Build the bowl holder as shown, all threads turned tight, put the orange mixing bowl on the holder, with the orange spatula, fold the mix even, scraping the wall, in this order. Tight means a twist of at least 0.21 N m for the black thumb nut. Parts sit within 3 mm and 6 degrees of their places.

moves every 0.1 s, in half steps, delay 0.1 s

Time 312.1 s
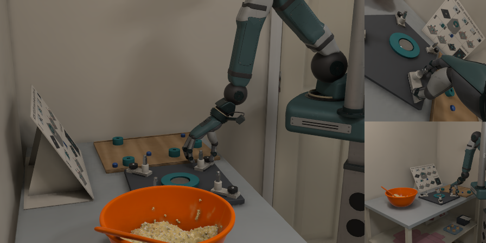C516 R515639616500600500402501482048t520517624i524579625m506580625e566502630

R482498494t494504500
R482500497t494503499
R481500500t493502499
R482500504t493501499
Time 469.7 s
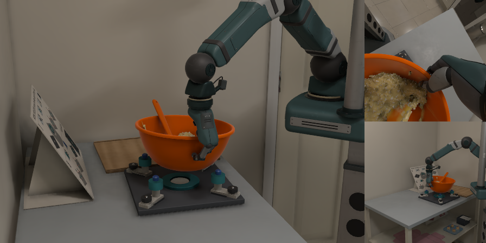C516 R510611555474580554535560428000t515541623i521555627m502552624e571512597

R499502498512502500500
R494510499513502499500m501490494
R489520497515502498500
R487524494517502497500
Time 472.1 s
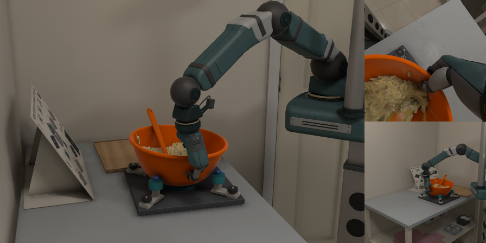C516 R505624554481578559537562431000t516540624i521553626m504552624e562526592

Rt500498500i501502500m500502500
Rt501496500i503504500m500504500
R503502498t500490500i501512500m500510500
Rt499474500i501525498m500522501
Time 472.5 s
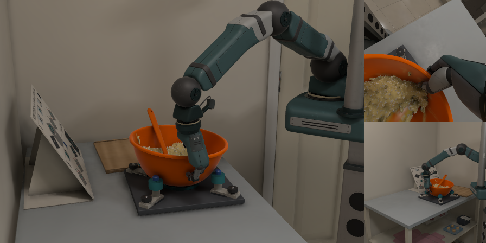C516 R505624554480578559538562431004t516537624i520556626m504554624e562526592

Rt499477500i501518499m500517501
Rt499487500i500512499m500515501
Rt500498500i500503500
hold
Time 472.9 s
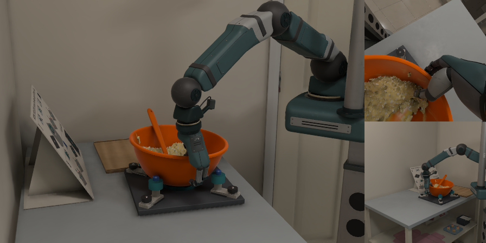C516 R505624554480578559538562431046t515515624i521577625m504575625e562526592

hold
hold
R500496500
R502488496
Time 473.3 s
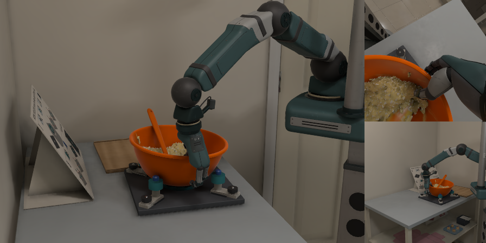C516 R505624554481578559538562431046t515516624i521577625m504577625e562526592

R504476491498498501500
R505466485498498504500
R507460484498498504500
R507458484498496504500
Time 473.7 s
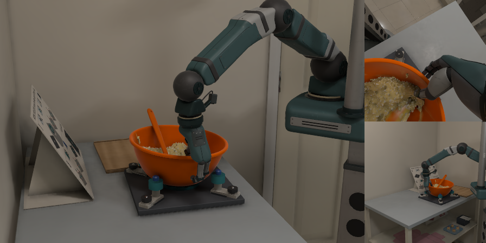C516 R506619552479578558538562431046t515516624i521577625m504577625e564524592

R507456481496496505500
R508450479496496505500
R508446479496496505500
R508446479496496505500
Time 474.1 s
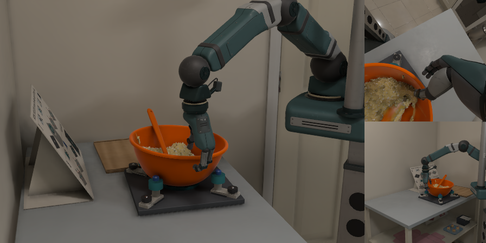C516 R507609547475579555538561430046t515516624i521577625m504577625e567519593

R507454481498496504500
R505468485
R502480492498498501500
hold
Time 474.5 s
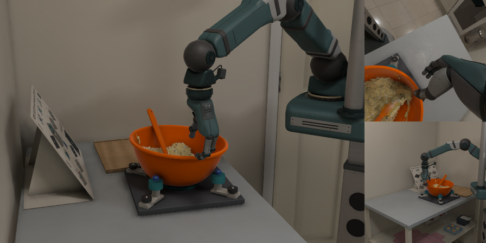C516 R508601544472580553538560430046t515516624i521577625m504577625e570516593

hold
hold
hold
hold
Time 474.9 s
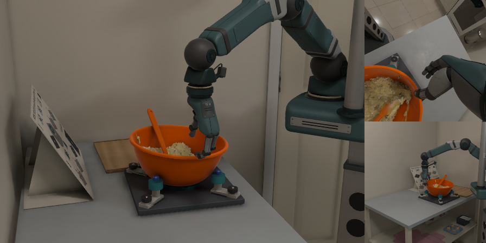C516 R508601543471580553538560430046t515516624i521577625m504577625e571515593

hold
R500500500
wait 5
R502502503
hold
R502500503
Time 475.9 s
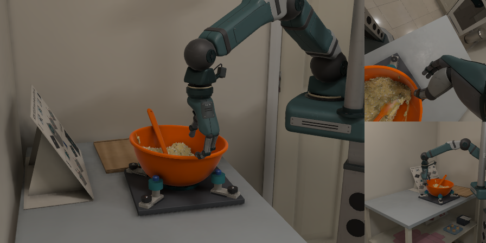C516 R509601544471580553538560430046t515516624i521577625m504577625e571515593

hold
hold
R498500501500502500500t500501500i500499500m500499500
R489494509497512502500
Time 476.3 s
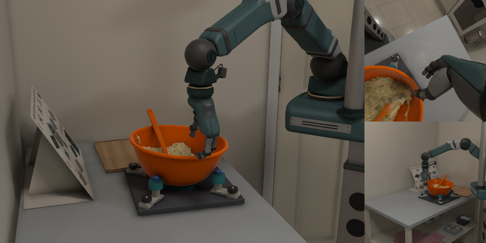C516 R509601544471580553538560430046t515516624i521577625m504577625e571515593

R478490518494522506500t500502500m501500500
R471492525491530508500t500507499i500496499m500499499
R470496528491532508500t500504500i500496500m500496500
R469498529491534508500t500510498i500493499
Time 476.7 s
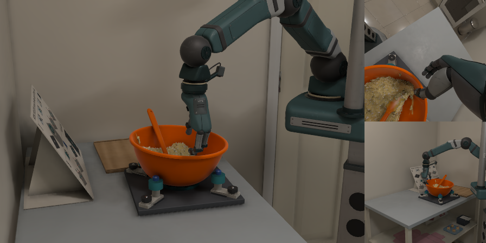C516 R504600548477581554523558422040t516520624i521575625m504576625e570513596

R469500529491534508500t500501500i500497500
R467498530489534509500t500505500i500497500m500499500
R467498530489534509500t501511498i500493499m500496499
R467498530488534507500t500502500i500498500m500498500
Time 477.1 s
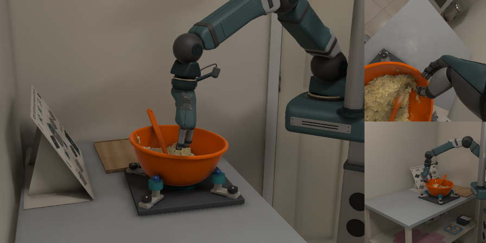C516 R498600554485584553500553415031t516525624i521570625m504573625e569511601

R467500530490534506500t500510498i500493499m500495499
R467498530488532507500t499497501i500501500m500500501
R467498530488532507500t500506499i500496499m500498499
R468498532488532507500t500497501i500501500m500500501
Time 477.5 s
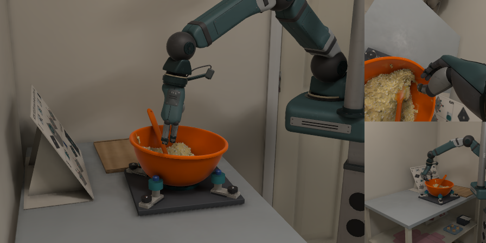C516 R491599560493587548476546414020t516532623i521565624m504569625e568509605

R468500532488532507500t500506499i500495500m500497500
R467498530486534508500t499496502i500501502m500497501
R468498532486534508500t500501500i500500501m500499499
R468498532486532508500t501511497i500494498m500495498
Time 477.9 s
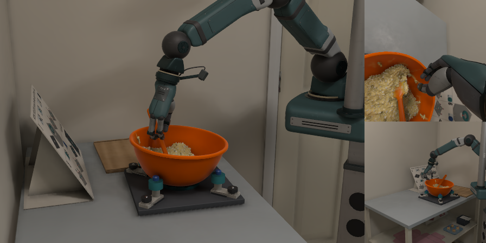C516 R485600566500591541453536419017t515533624i521564625m504566625e567508609

R468500532487532506500t500501500i500498500m500499500
R468500532487532506500t501508498i500493498m500496500
R468500532485530507500t499495502i500500501m500498501
R468498532485530510500i500500501m500496501
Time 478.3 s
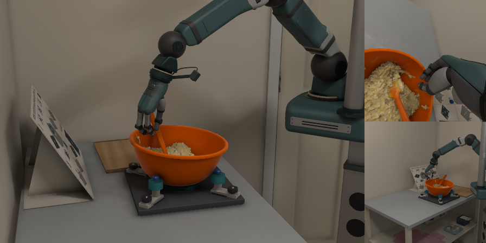C516 R478600572504595531434526429008t516538622i521559624m504564625e566507613

R469498534484530508500t499497501i500502501m500501500
R469498534485530507500t501511497i499493498m500497499
R469500534485530507500t500500501i500499500m500499500
R469500534484530508500t501506498i500495498m500496499
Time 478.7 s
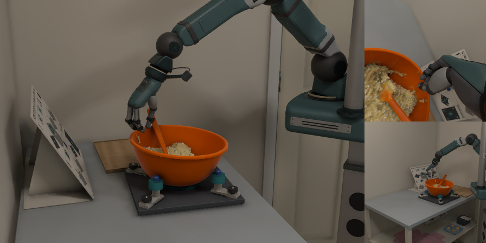C516 R472599578505598520419515444004t516540622i521557624m504561624e565506617

R469498534484530508500t499497502i501500501m500497501
R471498532484528508500t500501501i500498501m500496500
R471502532484528508500t499499502i500500502m500497501
R476508527485522507500t500502500i500497500m500495500
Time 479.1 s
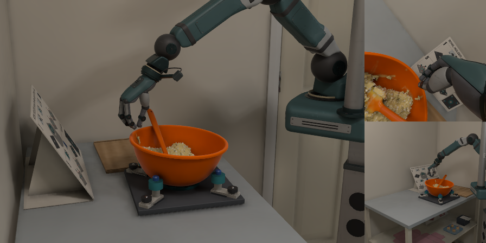C516 R465600584502600507408505461002t515539624i521556625m504557625e564506620

R482514521489516505500t500504500i500495500
R490524511495508503500m500495500
R496530505t500505498i500497498m500499499
R499528503500500500500t502516494i499489496m500495498
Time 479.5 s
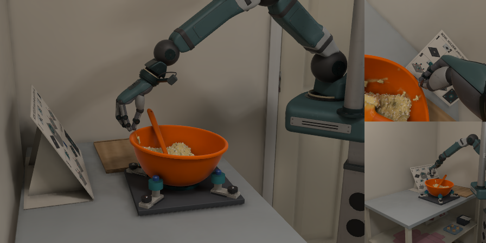C516 R462603587500600500405500470000t515541625i521553626m504552625e562507622

R501520502t502520492i499487494m500494497
R501516502t501510497i499493498m500497499
R501520502t501501499i499499499m500501500
R501522502t502507498i498495498m500499500
